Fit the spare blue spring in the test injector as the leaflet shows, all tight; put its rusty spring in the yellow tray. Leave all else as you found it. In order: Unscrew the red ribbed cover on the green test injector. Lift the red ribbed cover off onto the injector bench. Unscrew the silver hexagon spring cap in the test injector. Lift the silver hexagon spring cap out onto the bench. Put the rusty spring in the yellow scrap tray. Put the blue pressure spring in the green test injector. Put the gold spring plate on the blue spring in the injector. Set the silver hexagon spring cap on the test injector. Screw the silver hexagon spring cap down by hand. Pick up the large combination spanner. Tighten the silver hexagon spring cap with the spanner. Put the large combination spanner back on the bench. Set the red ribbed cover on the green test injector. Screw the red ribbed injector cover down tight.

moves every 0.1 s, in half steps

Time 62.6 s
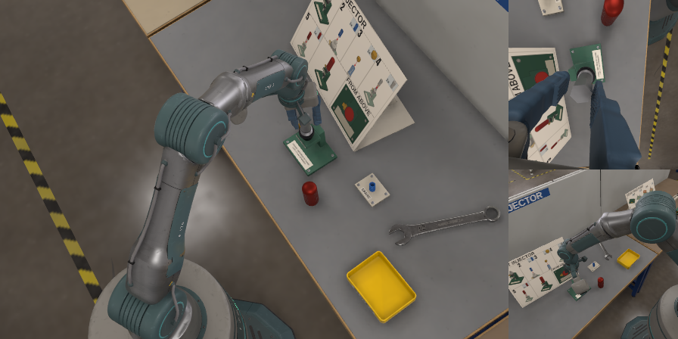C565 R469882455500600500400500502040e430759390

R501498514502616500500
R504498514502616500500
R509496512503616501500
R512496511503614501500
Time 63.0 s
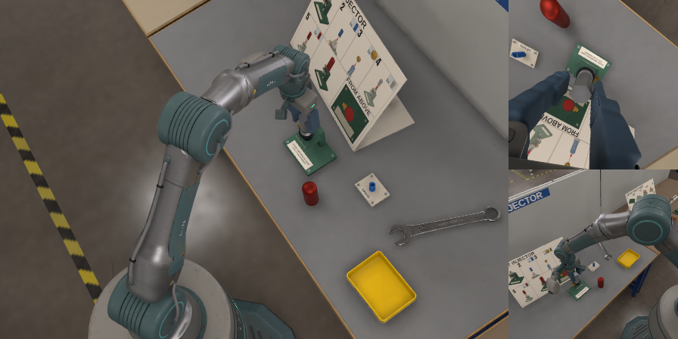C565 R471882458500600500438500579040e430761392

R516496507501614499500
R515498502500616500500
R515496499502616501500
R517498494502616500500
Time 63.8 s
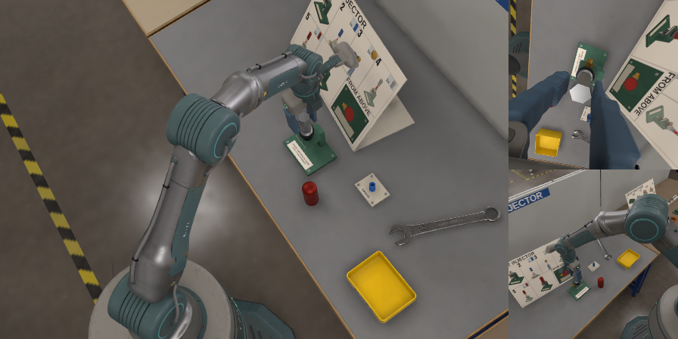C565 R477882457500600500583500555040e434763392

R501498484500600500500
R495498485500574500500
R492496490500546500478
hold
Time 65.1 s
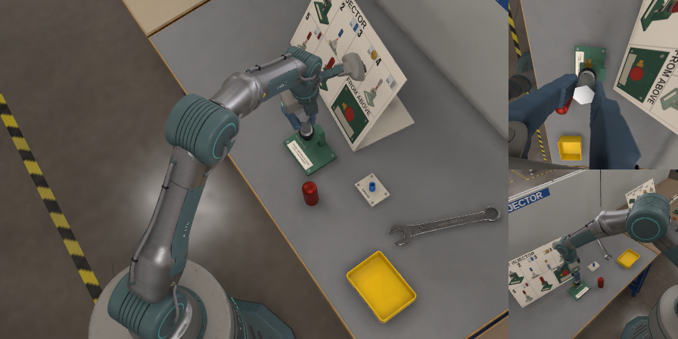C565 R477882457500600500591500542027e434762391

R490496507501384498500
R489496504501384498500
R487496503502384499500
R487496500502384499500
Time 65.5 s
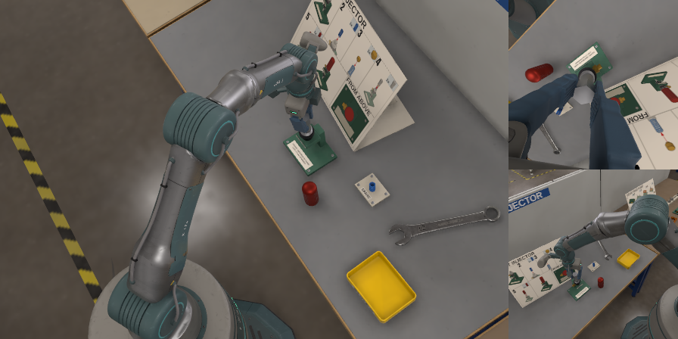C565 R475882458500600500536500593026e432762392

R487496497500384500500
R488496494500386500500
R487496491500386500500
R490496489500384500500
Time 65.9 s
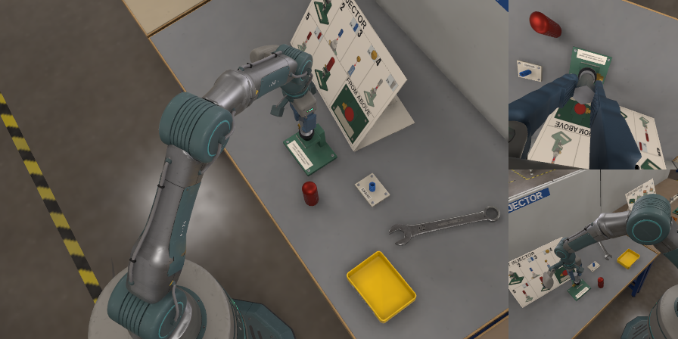C565 R472882458500600500451500587026e431761392

R491496489500384500500
R494498487500384500500
R497498486500384500500
R500498485500384500500
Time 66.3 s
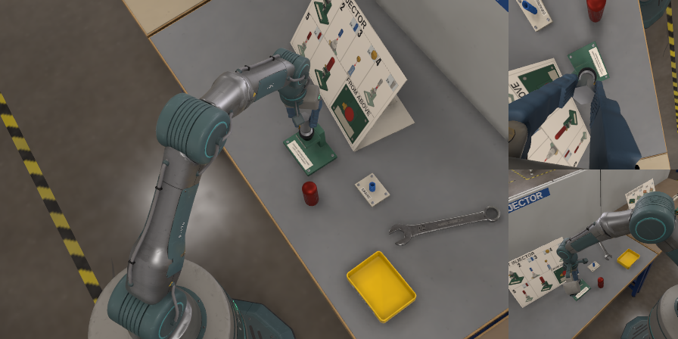C565 R470882455500600500400500507026e430759391

R503498486500384498500
R504498486500384498500
R507498488501384498500
R510498490498386499500
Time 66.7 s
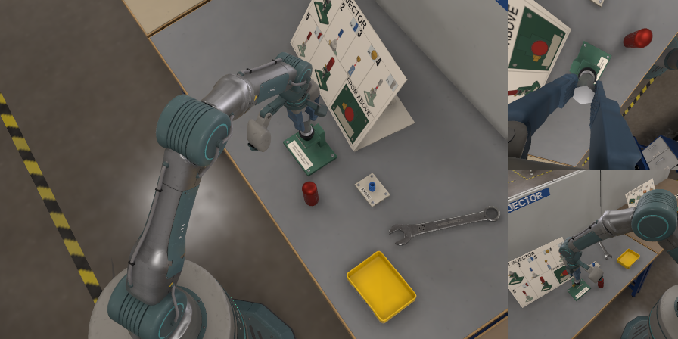C565 R471882452500600500431500427026e431758389

R510498493499386499500
R511498496499384498500
R512498498499384498500
R510498499500398498500
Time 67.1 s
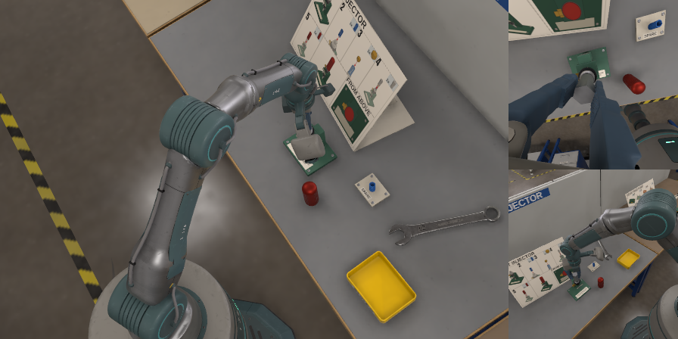C565 R474882452499600500501500400026e432759389

R506498501500424498500
R504498499501454498513
hold
R499498497501496498500
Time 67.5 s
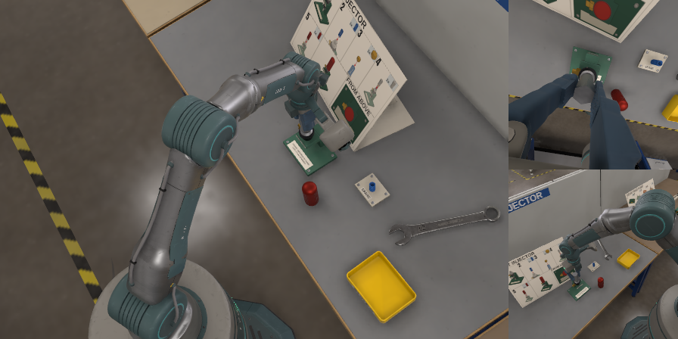C565 R475882452499600500549500413029e433760389

hold
hold
hold
hold
hold
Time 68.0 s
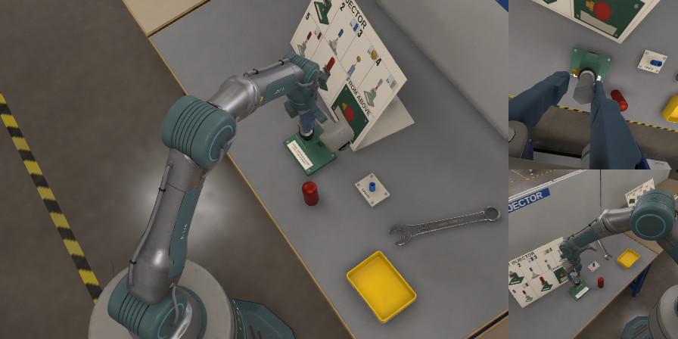C565 R475882452500600500549500413040e433759389

R497496494500522500500
R495496488500548500500
R490496488500580500500
R484496492500604500500
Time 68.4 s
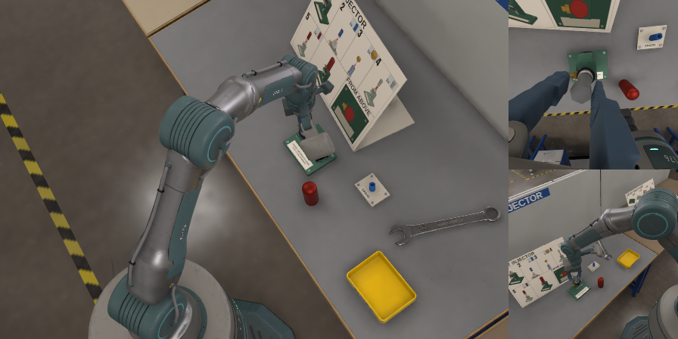C565 R474882451500600500506500400040e432758388

R480498499500614500500
R480498503500616500500
R483498507501616502500
R487498509501616502500
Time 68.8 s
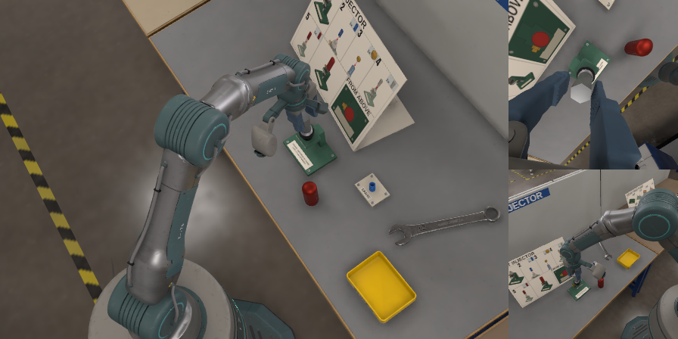C565 R470882452500600500427500432040e430758389

R489498512501616502500
R492496514502616501500
R495496515502616501500
R499498516502616500500
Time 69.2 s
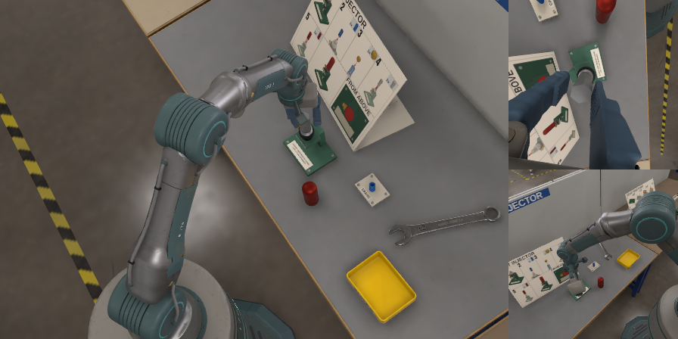C565 R469882456500600500401500513040e430759390

R502498514502616500500
R507496513502616500500
R510496511503616501500
R513496510501614502500
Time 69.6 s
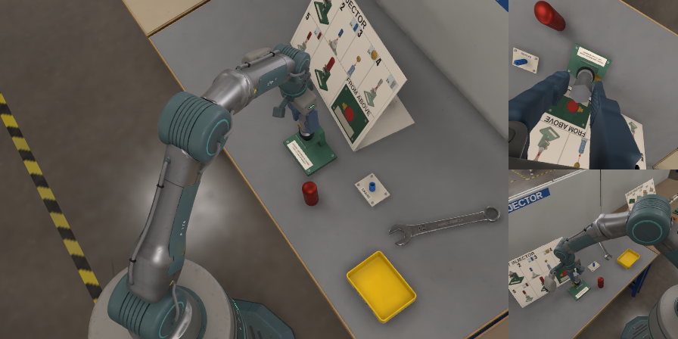C565 R471882459500600500447500585040e430761392

R515496504502614501500
R517496502501616498500
R515498496500616498500
R516498494502616500500
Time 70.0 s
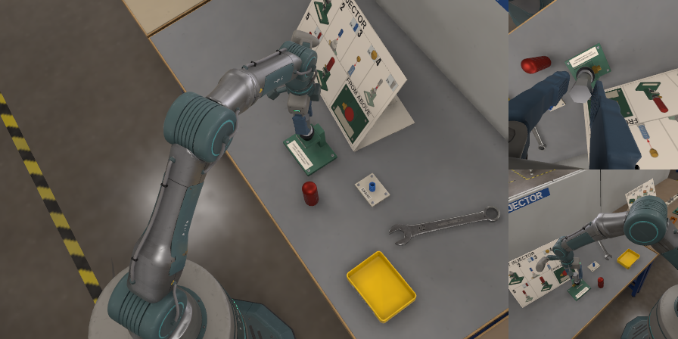C565 R475882459500600499521501598040e432763393

R516496489502616500500
R513496485502616499500
R508496484500616497500
R504498483498610499500
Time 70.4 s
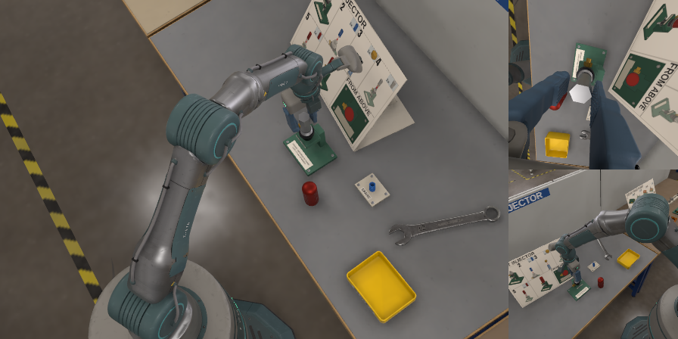C565 R478882457500600500593500536040e434762392

R499498486500588500500
R493498488500562500477
R493496493500532500500
hold
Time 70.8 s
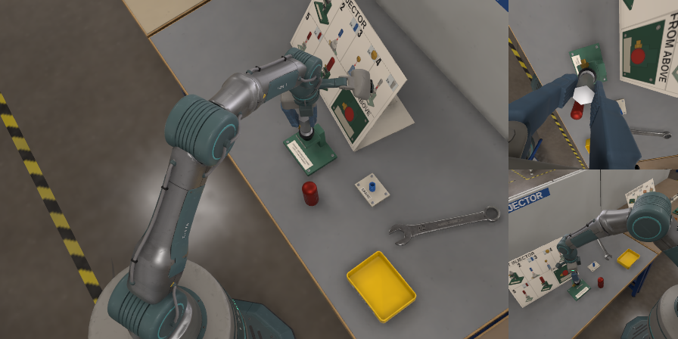C565 R477882455500600500600500498027e434761391

hold
R498496498500494500500
R498496500500478500500
R498496502500454498500
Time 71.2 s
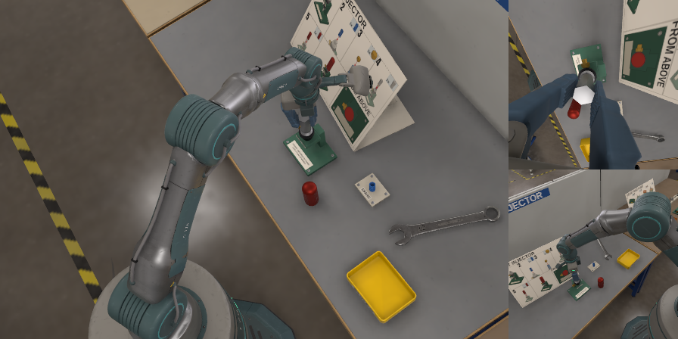C565 R477882456500600500600500510026e434761391

R496496506500422498500
R495496507500396498500
R491496507499386497500
R490496505499384497500
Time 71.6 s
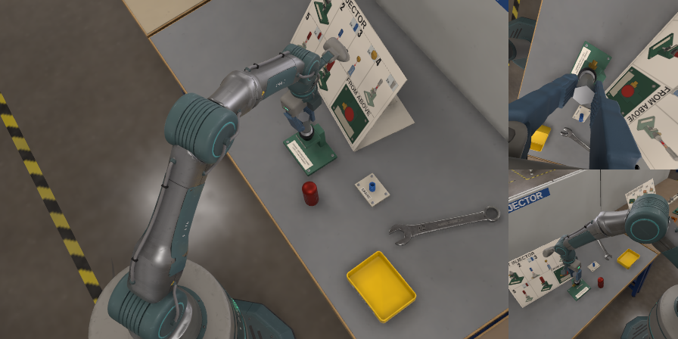C565 R476882458500600500564500577026e433762392

R487496504501384499500
R487496502502384499500
R487496499500386500500
R487496496500386500500
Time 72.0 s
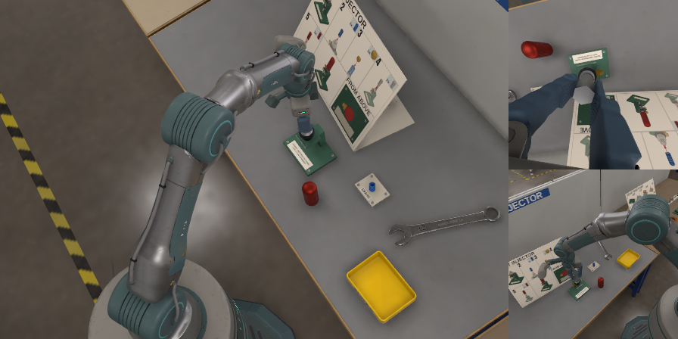C565 R473882458500600500482500598026e432762392

R488496493500384500500
R488496492500384500500
R490496490500384500500
R492496488500384500500
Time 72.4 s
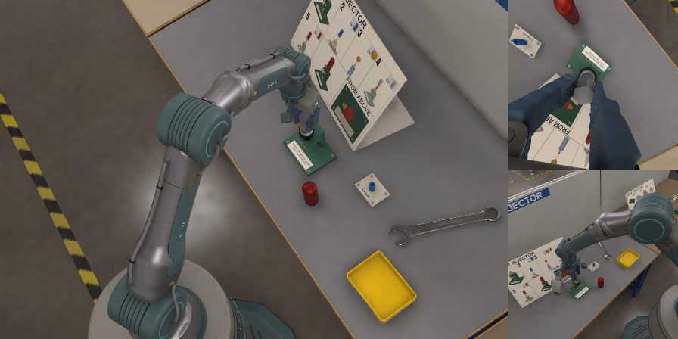C565 R471882457500600500413500549026e430760391

R495496486500384500500
R498496486500384500500
R502496486500384498500
R503496486500384498500
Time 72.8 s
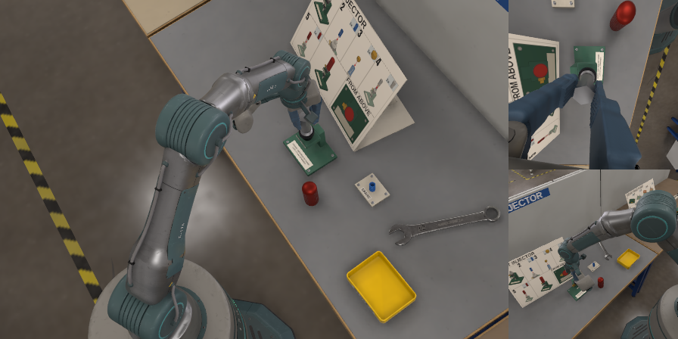C565 R471882454500600500407500464026e430759390

R505496489501384498500
R507496490499384497500
R509496492498386499500
R511496494499386498500
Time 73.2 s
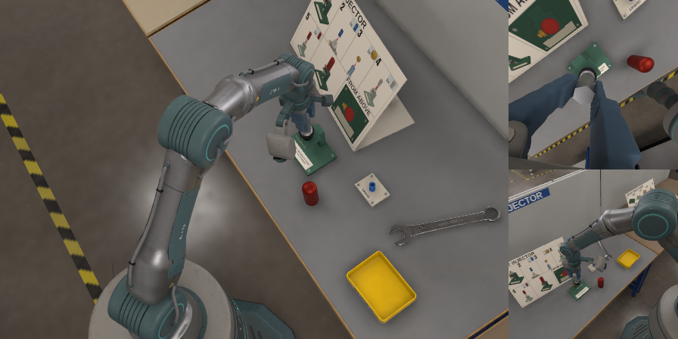C565 R472882452499600500458500409026e431758389

R512496497499384498500
R512496499500388498500
R508496500500410498500
R504496501500438498513
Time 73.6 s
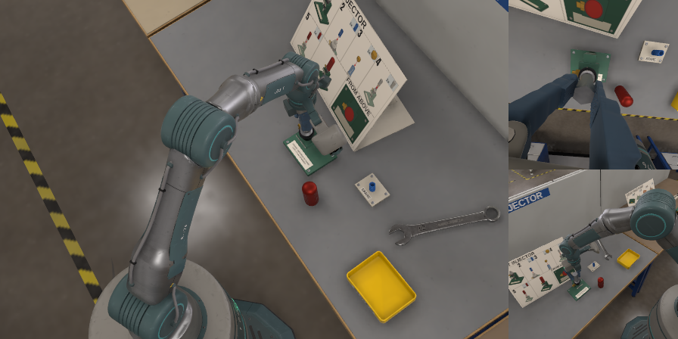C565 R475882452499600500536500407026e433759389

R502496501501468498500
hold
R498496499
hold
hold
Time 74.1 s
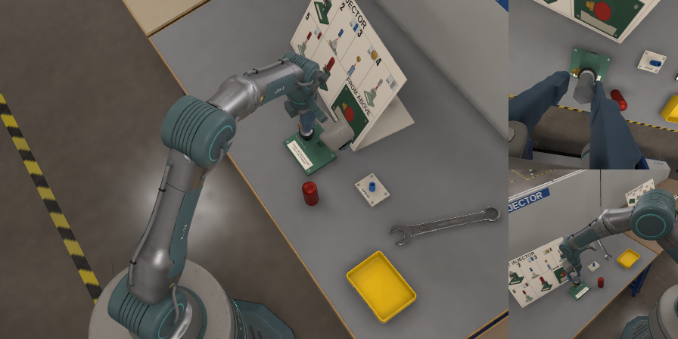C565 R475882452500600500549500413040e433759389

R497496494500524500500
R494496490500550500500
R490498488500580500500
R484498492500604500500
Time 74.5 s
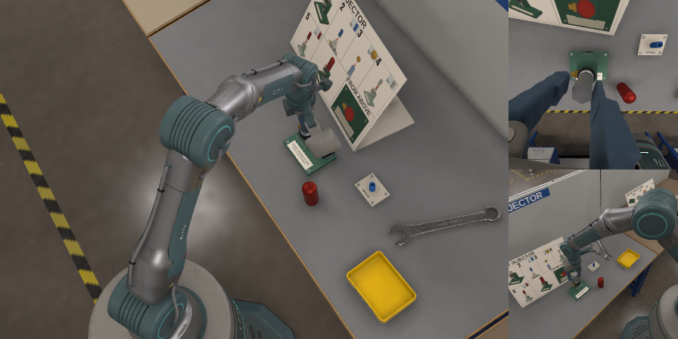C565 R474882451500600500516500401040e432758388

R480498499502614500500
R482496503502616500500
R483498507501616502500
R485498510501616502500
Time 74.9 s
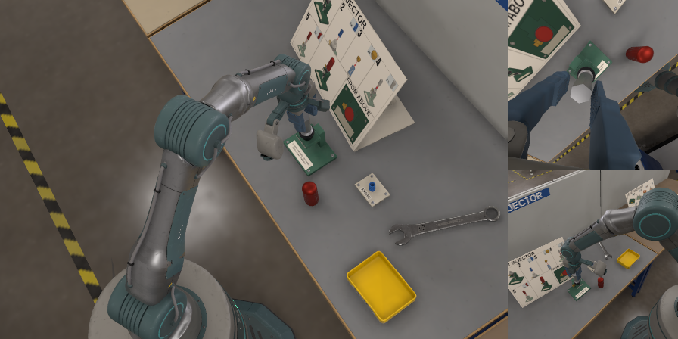C565 R471882452501600500435501424040e430757388

R489498512501616502500
R490496513502616501500
R495496515501616503500
R499496516502616502500
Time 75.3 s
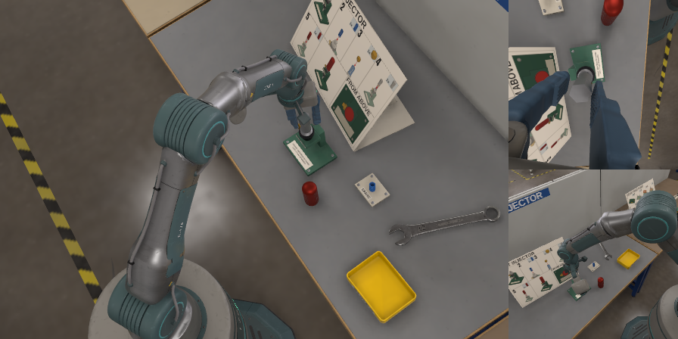C565 R469882455500600500400500502040e429759390

R504498514502616500500
R507496513502616500500
R510498511501616502500
R512498508501616502500
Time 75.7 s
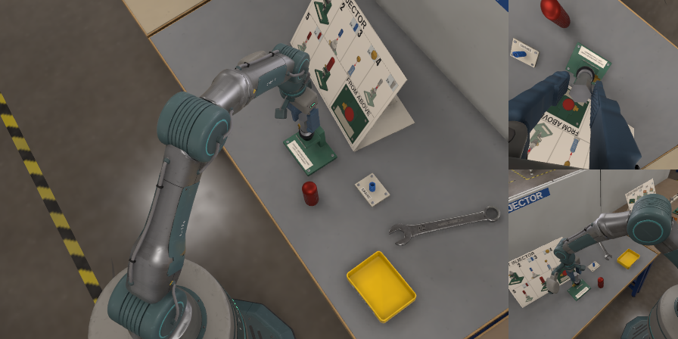C565 R471882459500600500438500579040e431761392

R515498504501614498500
R517494502501614498500
R517496498502616499500
R516498492502616500500
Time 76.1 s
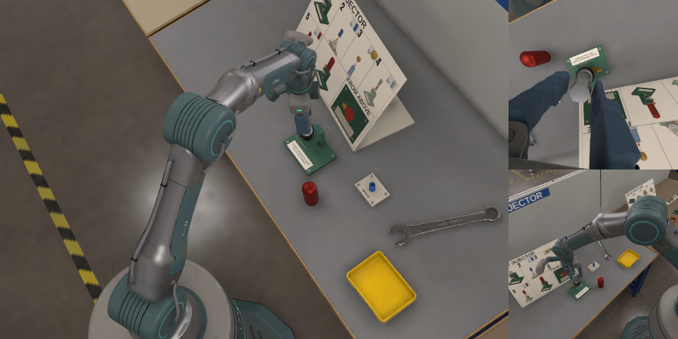C565 R474882460500600500510501600040e432763393

R514498489502616500500
R513496485500616500500
R508496484500616500500
R504496483500610497500
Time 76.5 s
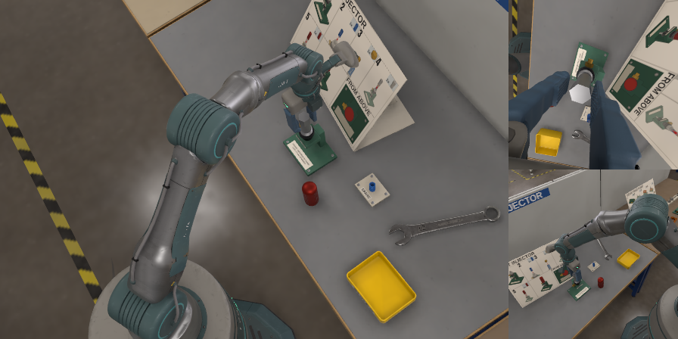C565 R477882457499600500589501546040e434763392

R499496484499588497500
R493496488500562500478
R495498493500532500500
hold
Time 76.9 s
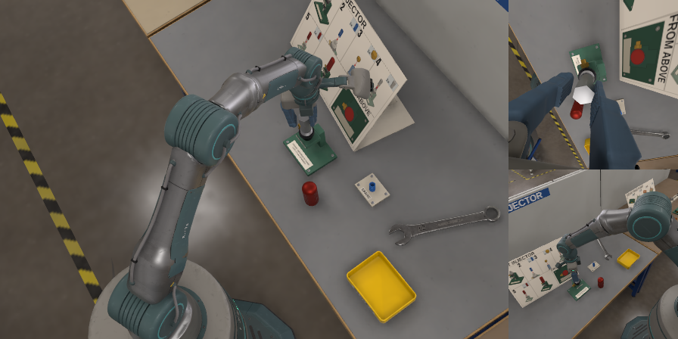C565 R477882455500600500600500498027e434761390

hold
R498498498500496500500
R498498500500478500500
R498498502500452500500
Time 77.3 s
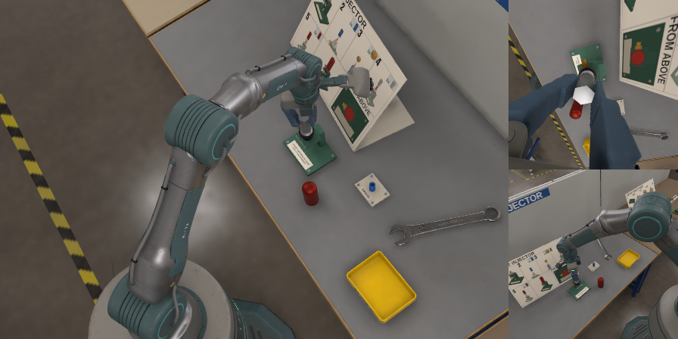C565 R477882455500600500600500505027e434761391

R496498506500422500500
R494498509500398498500
R491498507501386498500
R489498507501384498500
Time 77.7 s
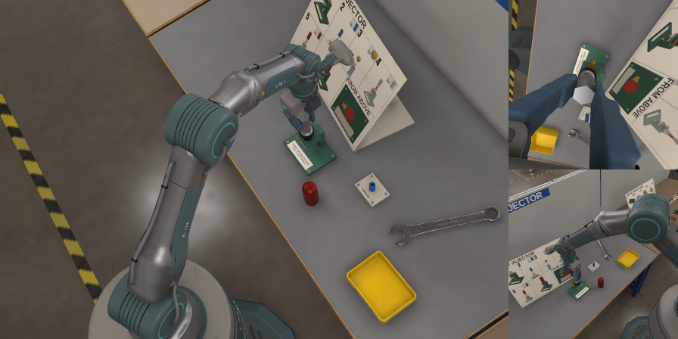C565 R476882457500600500572500569026e433762392

R487498504500384500500
R487498502500384500500
R487498499499384498500
R487498496500386498500
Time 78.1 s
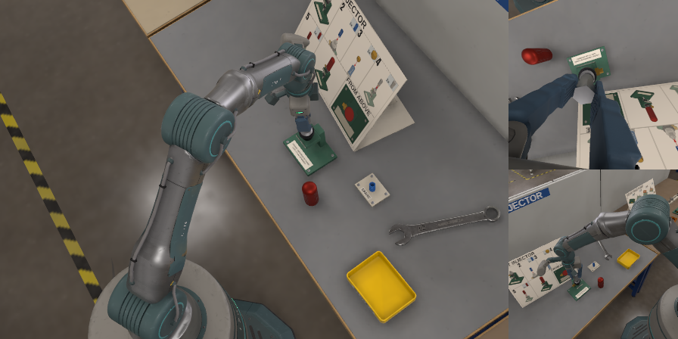C565 R473882458500600500493500600027e432762392

R488498495500386500500
R488498492500384500500
R490498490500384500500
R492498488500384500500
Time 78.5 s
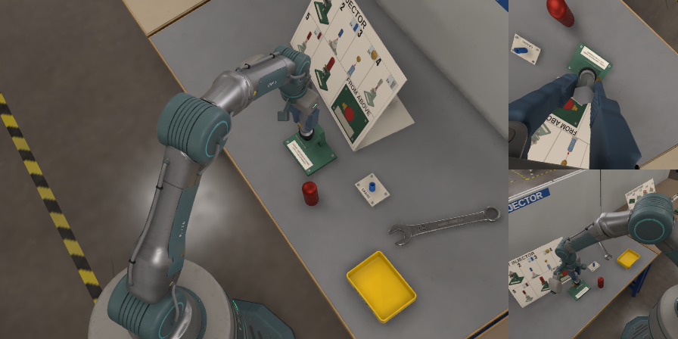C565 R471882457500600500419500558026e430760391

R495498486500384500500
R498498486500384500500
R500498488500384498500
R502498488498384498500
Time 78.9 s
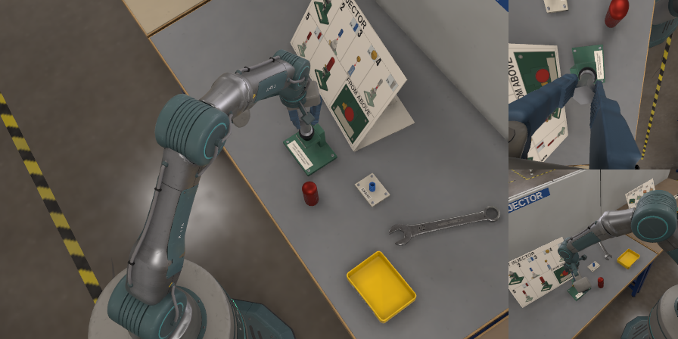C565 R470882454500600501401500485026e430759390

R505498489499384498500
R507498490499384497500
R509498492498384499500
R511498494499390498500
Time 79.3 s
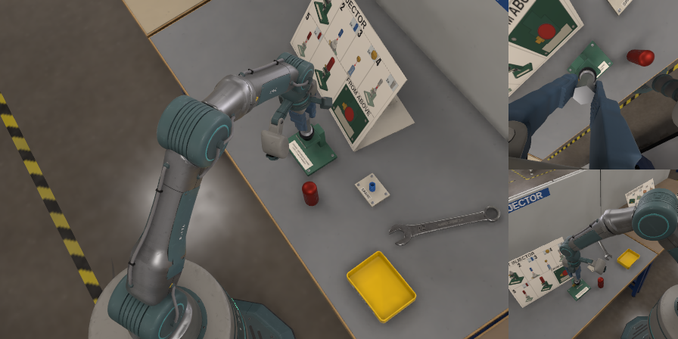C565 R472882452499600500458500409026e431758389

R507498497499412498500
R505496497500438498500
R502494498500468498500
R498492498
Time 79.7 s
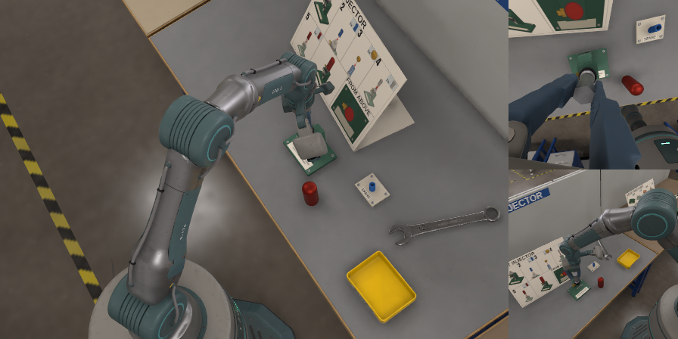C565 R474882452500600500506500400026e432759389

hold
R498492498
hold
hold
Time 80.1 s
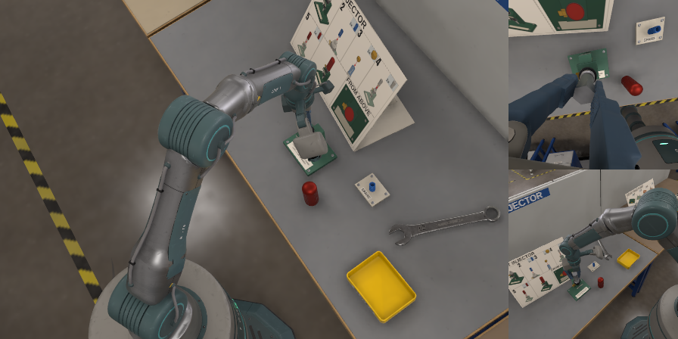C565 R474881452500600500506500400026e432758388

R498496498
hold
hold
R498476498
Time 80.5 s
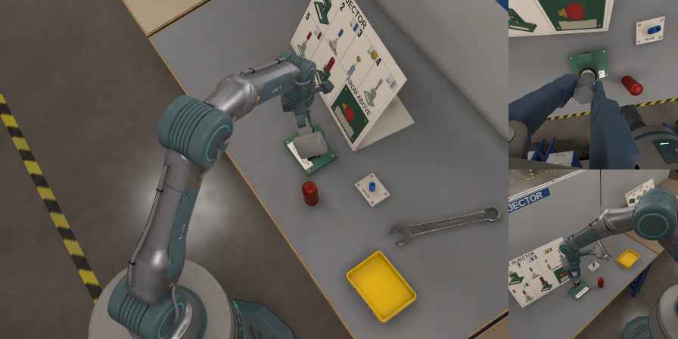C565 R474881452500600500506500400026e432758388

R498456496
R498436496
R494430496500502500500
R470446494500520500500
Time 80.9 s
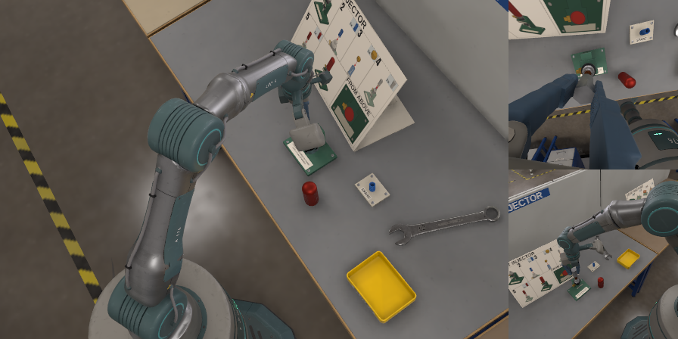C565 R473868452500600500503500400026e429753384

R444474493500540500500
R424520490500552500500
R421560489500556502500
R429588490500550502500
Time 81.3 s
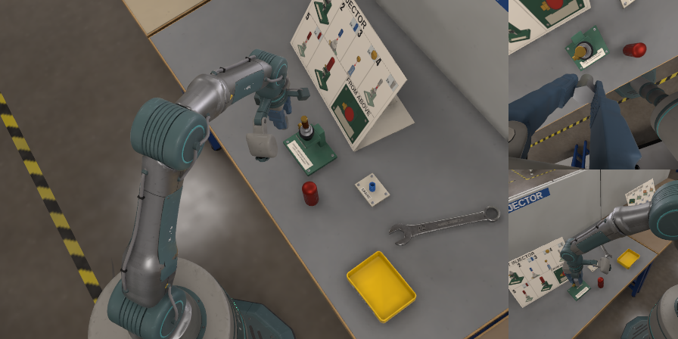C565 R457876450501600500465500406026e422750384

R441596491501542502500
R449598493501536502500
R454598494503534501500
R457594495503530501500
